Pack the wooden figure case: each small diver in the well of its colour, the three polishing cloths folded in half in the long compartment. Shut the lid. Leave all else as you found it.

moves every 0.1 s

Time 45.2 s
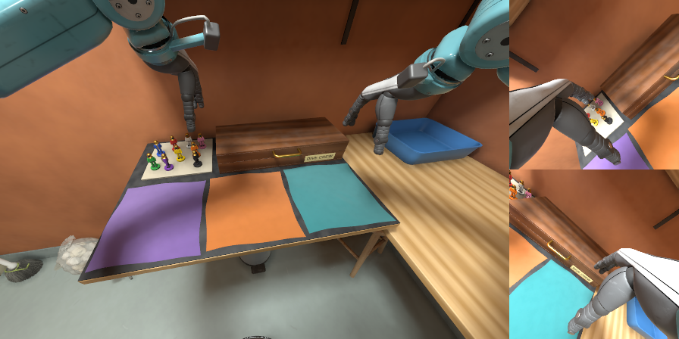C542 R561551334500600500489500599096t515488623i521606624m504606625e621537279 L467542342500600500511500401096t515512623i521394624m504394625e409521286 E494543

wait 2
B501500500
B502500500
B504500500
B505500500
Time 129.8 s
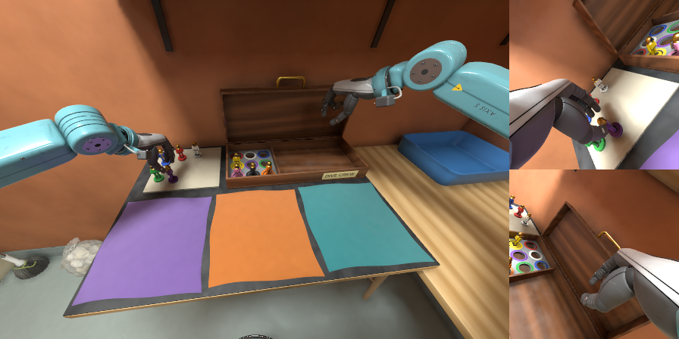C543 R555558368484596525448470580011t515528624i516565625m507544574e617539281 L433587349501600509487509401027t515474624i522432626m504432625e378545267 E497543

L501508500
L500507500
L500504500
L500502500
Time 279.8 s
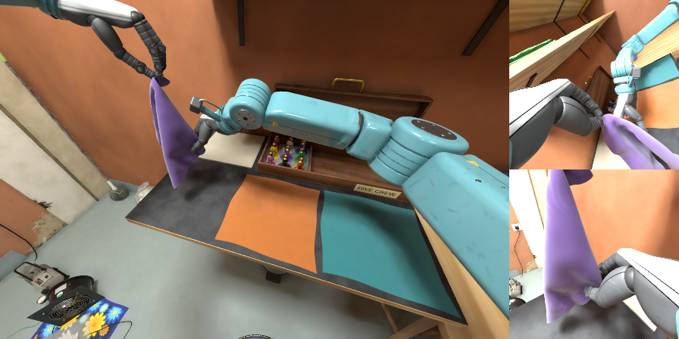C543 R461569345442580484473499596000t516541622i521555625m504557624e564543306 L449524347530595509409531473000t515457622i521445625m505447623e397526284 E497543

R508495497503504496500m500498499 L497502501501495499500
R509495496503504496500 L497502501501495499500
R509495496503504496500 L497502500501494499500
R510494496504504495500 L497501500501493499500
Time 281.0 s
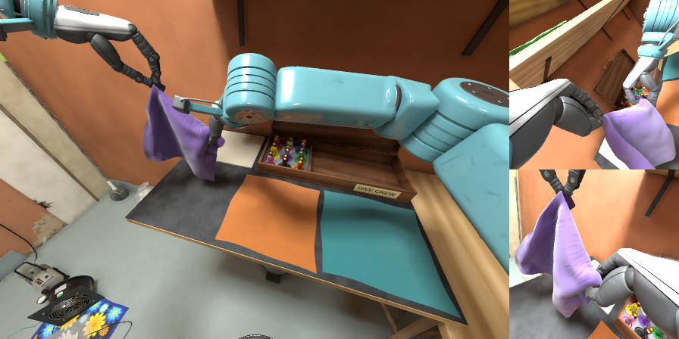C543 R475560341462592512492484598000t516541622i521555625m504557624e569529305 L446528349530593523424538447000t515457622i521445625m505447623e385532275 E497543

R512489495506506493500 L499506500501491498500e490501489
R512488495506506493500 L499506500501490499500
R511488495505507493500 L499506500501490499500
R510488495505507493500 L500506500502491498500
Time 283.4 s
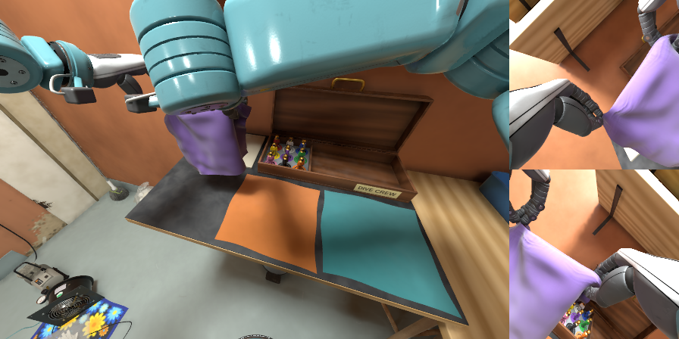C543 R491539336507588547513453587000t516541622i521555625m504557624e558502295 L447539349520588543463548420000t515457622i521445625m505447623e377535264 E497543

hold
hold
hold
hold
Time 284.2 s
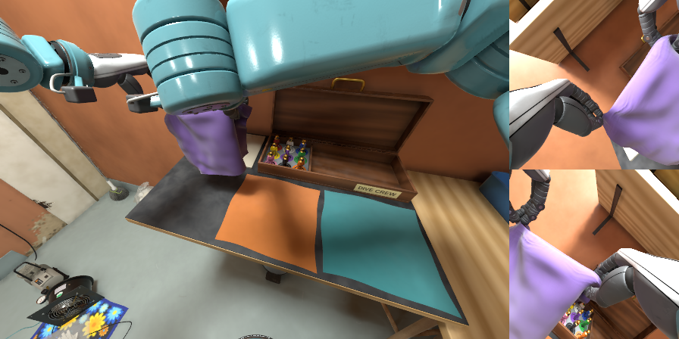C543 R492539336507588547513453587000t516541622i521555625m504557624e558502295 L448539349520588543463547420000t515457622i521445625m505447623e377535265 E497543

R513500500499500498500 L513499497499499500500
R518501500499499497500 L518499496
R521501500499499496500 L522498494499499499500
R523501500500499495500 L523497494e508493510
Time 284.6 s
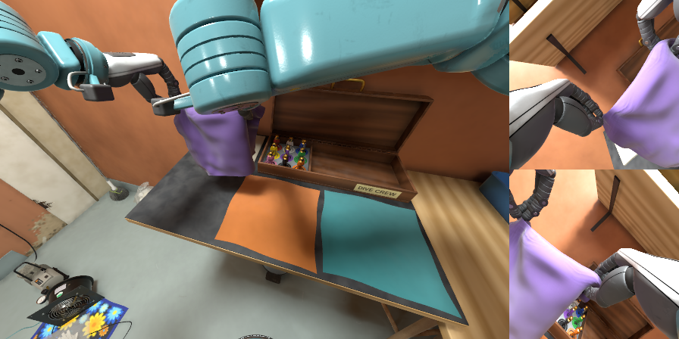C543 R500540336511588546510453588000t516541622i521555625m504557624e564501294 L456539347520589542465546419000t515457622i521445625m505447623e380534268 E497543

R523501500500499495500e519493494 L523497494499499499500
R523501500499499496500e519489490 L524498494499498499500
R524501500499500496500e519491491 L524498494499498499500
R524502500499500496500e520497494 L524499494499499498500
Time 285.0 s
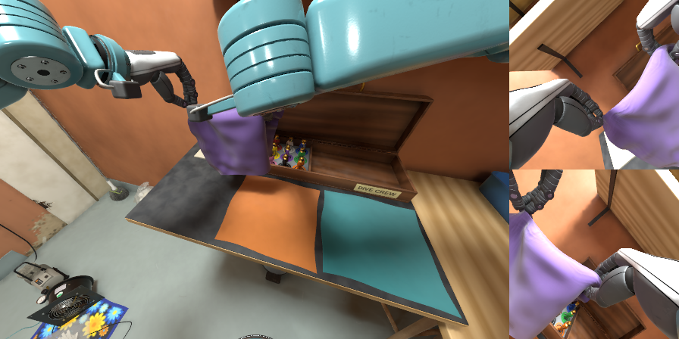C543 R510540336516588545506453588000t516541622i521555625m504557624e572498291 L465538344520589541467546417000t515457622i521445625m505447623e384531274 E497543

R523501500499499495500 L524498494499499498500
R523501500499499495500 L524498494
R524501500499499496500 L524497494499499499500
R524502500499499496500 L524497494499499499500
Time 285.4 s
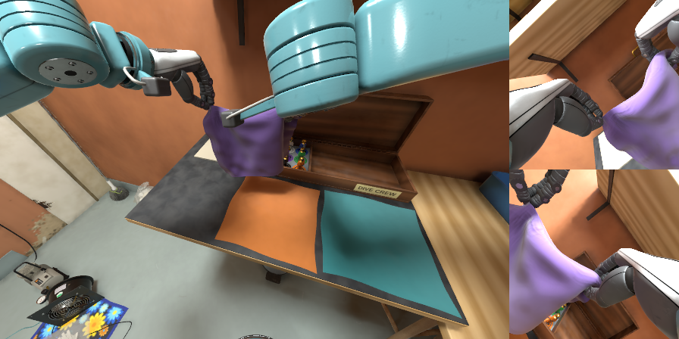C543 R520541336521587544501454589000t516541622i521555625m504557624e581498289 L476537341522589540470545416000t515457622i521445625m505447623e390529279 E497543

R524502500499499495500 L524497494499499499500
R523501501500500495500 L524498494499499499500
R523501501500500496500 L523498494499498499500
R523501500499499496500 L524498494
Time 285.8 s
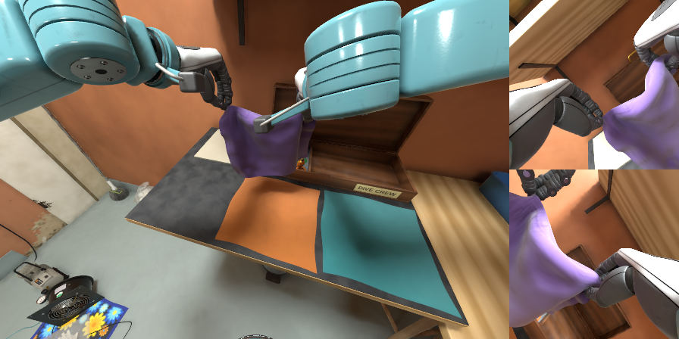C543 R530541336526586544498455589000t516541622i521555625m504557624e589499286 L486536339522589539472544415000t515457622i521445625m505447623e398526285 E497543

R524501500499499496500 L524498494499499499500
R524501500499499495500 L524498494499499499500e518491509
R523502500499499495500 L523498494499499498500
R523502500500500496500 L524498494499499499500
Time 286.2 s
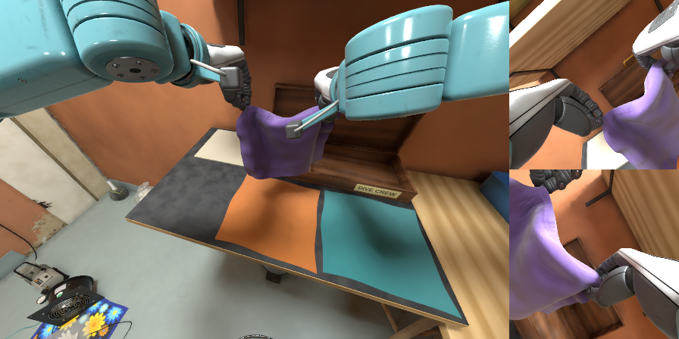C543 R540542336531585544493456590000t516541622i521555625m504557624e598501282 L496535336523589538474544414000t515457622i521445625m505447623e406523289 E497543

R524502500500500496500 L524498494499499499500
R524501500499499496500 L524498494499499499500
R522501500499499496500 L522498494499499499500
R519501500499499496500 L520498495499499499500
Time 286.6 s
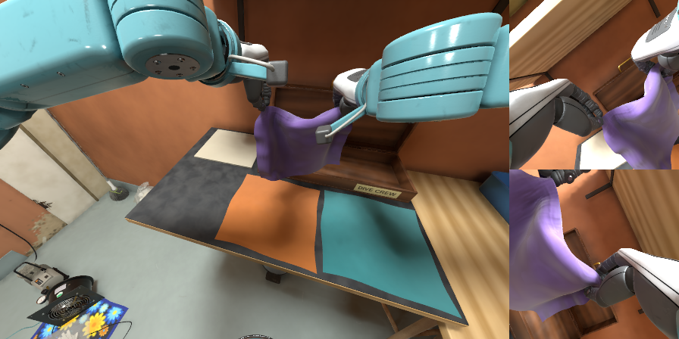C543 R550543336535583543490457590000t516541622i521555625m504557624e606504278 L505534334524590537476542413000t515457622i521445625m505447623e415521293 E497543

R514501500500500497500 L515498497
R510500500500500498500 L510499498500499499500
R505500500
L501500499
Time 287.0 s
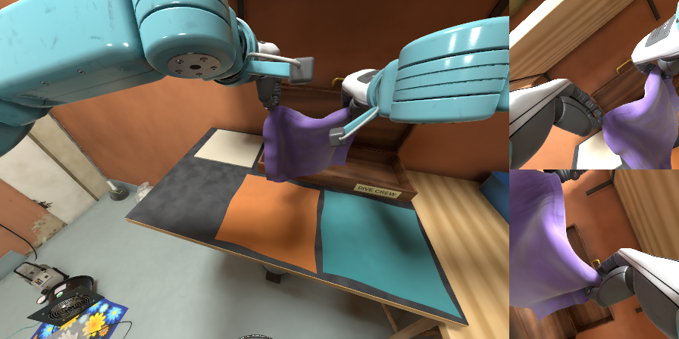C543 R553543336537582543489458590000t516541622i521555625m504557624e610506276 L509534333524590537477542412000t515457622i521445625m505447623e420520294 E497543

hold
hold
hold
hold
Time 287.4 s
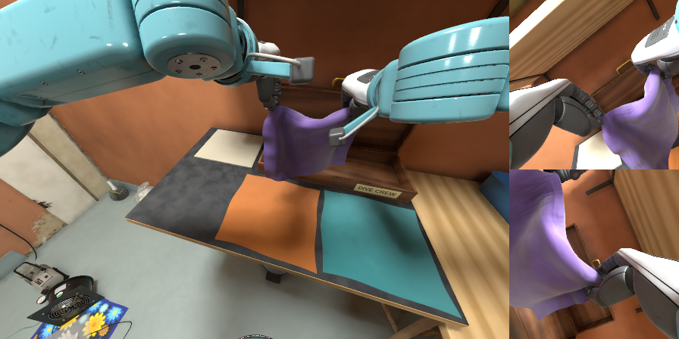C543 R553543336537582543489458590000t516541622i521555625m504557624e610506276 L509534333524590537477543412000t515457622i521445625m505447623e420520294 E497543

hold
hold
hold
hold
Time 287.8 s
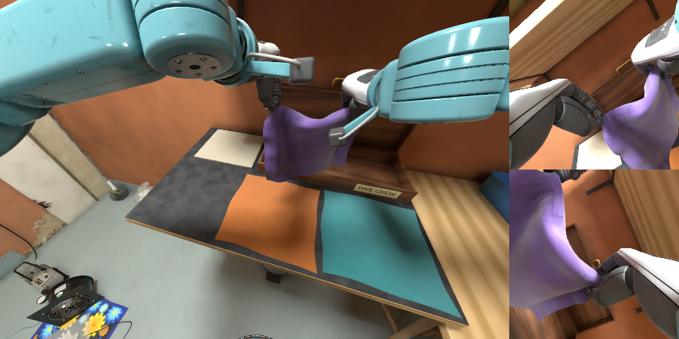C543 R553543336537582543489458590000t516541622i521555625m504557624e610506276 L509534333524590537477542412000t515457622i521445625m505447623e420520294 E497543

hold
hold
hold
hold
hold
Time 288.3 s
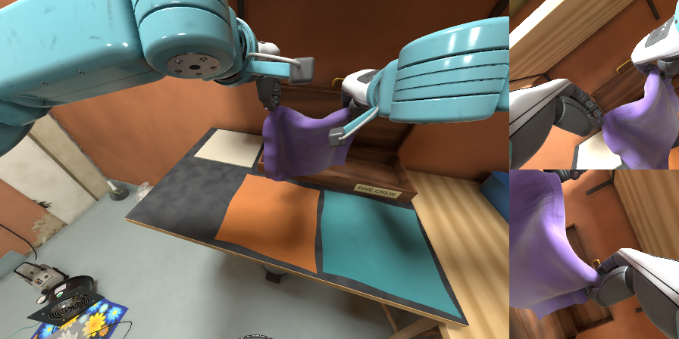C543 R553543336537582543489458590000t516541622i521555625m504557624e610506276 L509534333524590537477542412000t515457622i521445625m505447623e420520294 E497543

B500500493
B500500479
B500499462
B500499447
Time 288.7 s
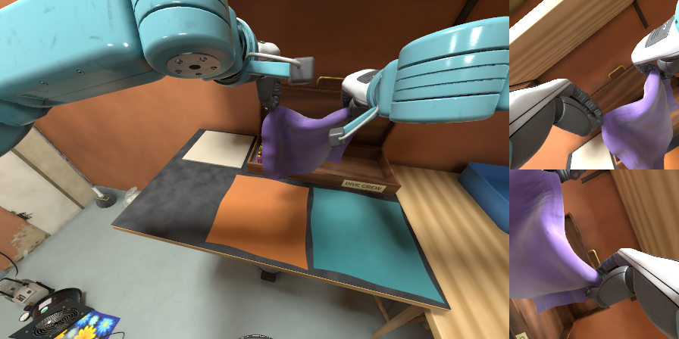C543 R553543336537582543489458590000t516541622i521555625m504557624e608506278 L509534333524590537477542412000t515457622i521445625m505447623e418520292 E497543

B501499438
B501499435
B500499437
B500499444
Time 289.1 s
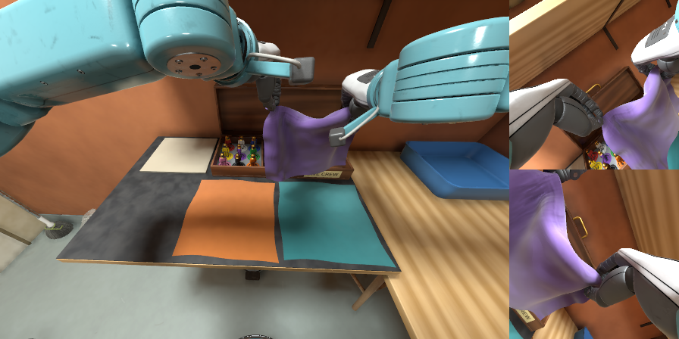C543 R553543336537582543489458590000t516541622i521555625m504557624e608506278 L509534333524590537477542412000t515457622i521445625m505447623e418520292 E497543

B500499455
B500500471
B500500488
hold
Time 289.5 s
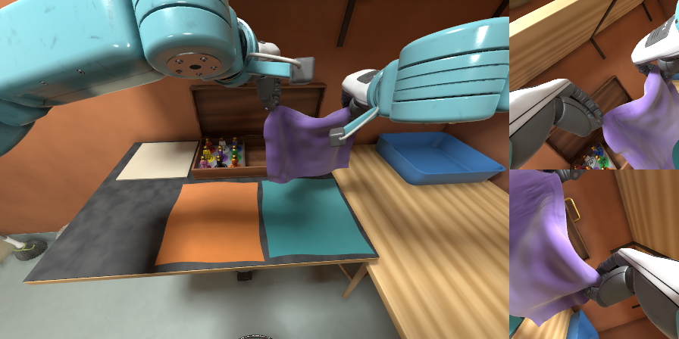C543 R553543336537582543489458590000t516541622i521555625m504557624e610506276 L509534333524590537477542412000t515457622i521445625m505447623e420520294 E497543

hold
hold
hold
hold
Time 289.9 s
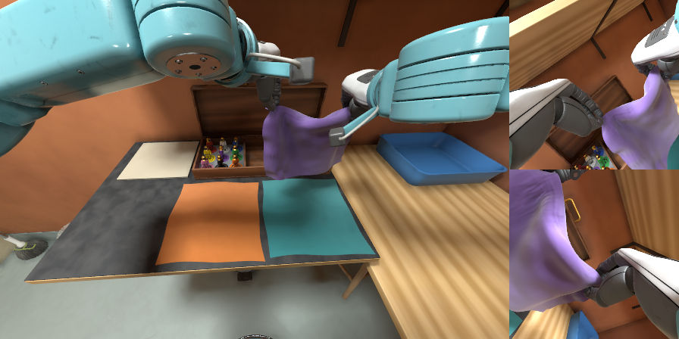C543 R553543336537582543489458590000t516541622i521555625m504557624e610506276 L509534333524590537477542412000t515457622i521445625m505447623e420520294 E497543

hold
hold
hold
hold
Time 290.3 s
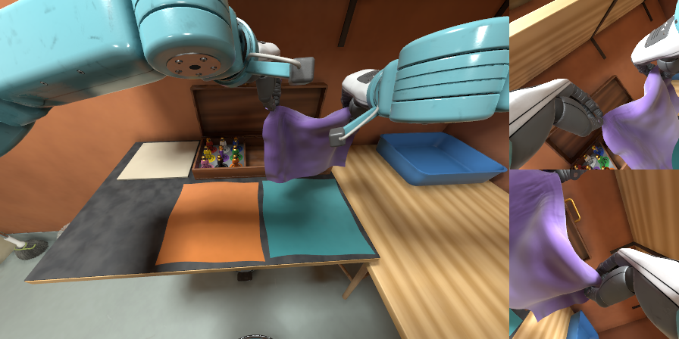C543 R553543336537582543489458590000t516541622i521555625m504557624e610506276 L509534333524590537477542412000t515457622i521445625m505447623e420520294 E497543

hold
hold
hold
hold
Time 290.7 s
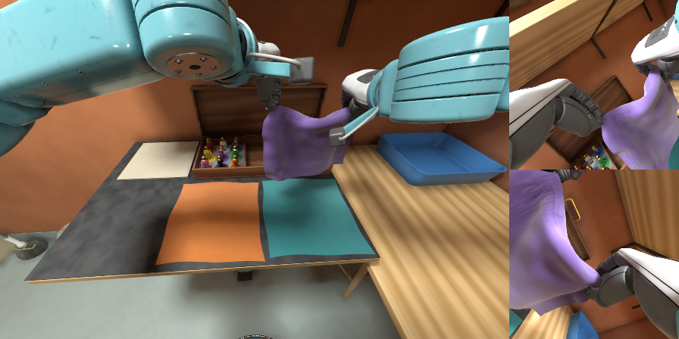C543 R553543336537582543489458590000t516541622i521555625m504557624e610506276 L509534333524590537477542412000t515457622i521445625m505447623e420520294 E497543

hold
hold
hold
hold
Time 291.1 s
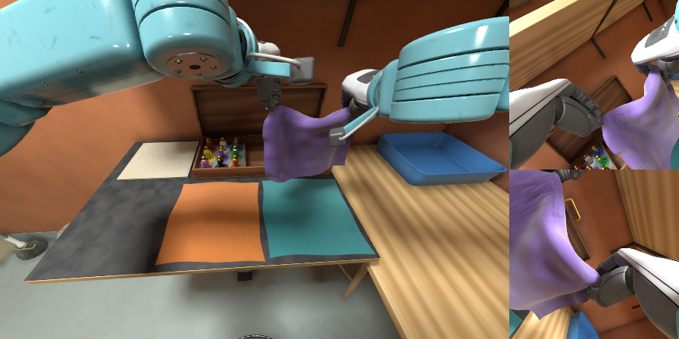C543 R553543336537582543489458590000t516541622i521555625m504557624e610506276 L509534333524590537477542412000t515457622i521445625m505447623e420520294 E497543

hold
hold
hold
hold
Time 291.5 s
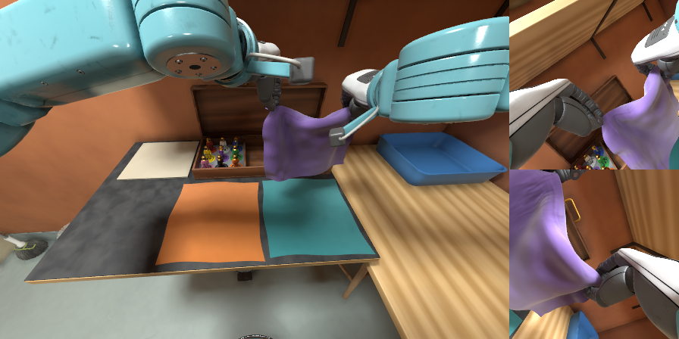C543 R553543336537582543489458590000t516541622i521555625m504557624e610506276 L509534333524590537477542412000t515457622i521445625m505447623e420520294 E497543

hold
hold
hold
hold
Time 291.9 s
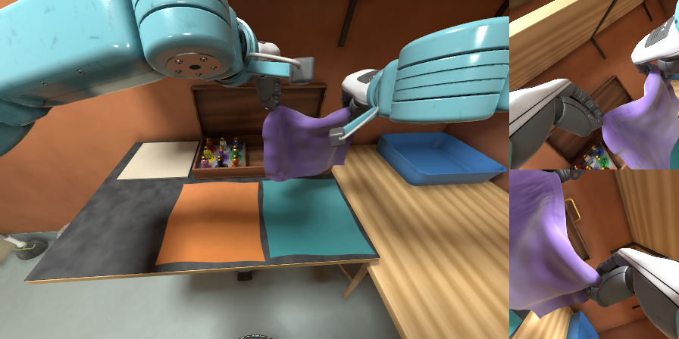C543 R553543336537582543489458590000t516541622i521555625m504557624e610506276 L509534333524590537477542412000t515457622i521445625m505447623e420520294 E497543

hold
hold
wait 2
R499500503 L499500503
R499500506501500500500 L498500507501500500500
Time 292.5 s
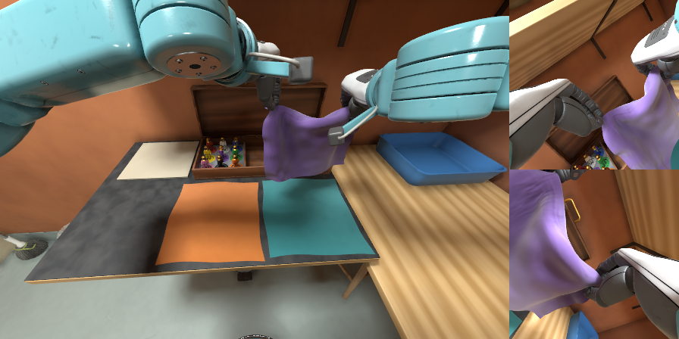C543 R553543337537582543489458590000t516541622i521555625m504557624e609506276 L509534334524590537477543412000t515457622i521445625m505447623e420520294 E497543

R498500511 L497500512
R497501514502500500500 L497500515501500499500
R496501518502500500500 L496501519502500499500
R495501521502500500500 L494501522
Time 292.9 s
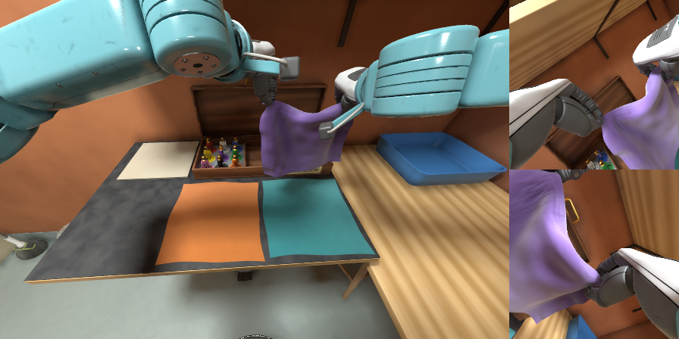C543 R552543343537581545489456589000t516541622i521555625m504557624e608506278 L507534341525589539478545413000t515457622i521445625m505447623e419522294 E497543

R495501522502500501500 L494501524502500500500
R496501522503500501500 L495501524503500499500
R496501522503500500500 L495502524503500499500
R496502522503499500500 L495502524502500499500e497504500
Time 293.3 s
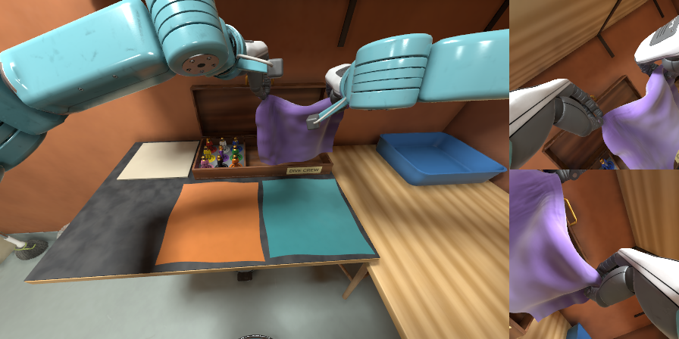C543 R550543352537580548489453587000t516541622i521555625m504557624e604508282 L505535351526587542478547415000t515457622i521445625m505447623e418525295 E497543

R496502522 L495502524502500499500
R497502522502500501500 L496502523503500500500
R496502522503500500500 L496502523
R496503522503500500500 L496503523502500499500
